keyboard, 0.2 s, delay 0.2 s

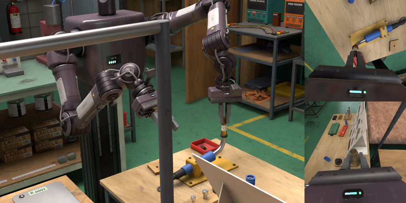R 34 481 1105, 54 59 -60, -74 0 -67, 25. L 237 575 1378, 0 100 0, -99 0 -11, 10. Base. Camera 756, -1 34 94, 100 4 0

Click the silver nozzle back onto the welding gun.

R> x25 L> e17 x10
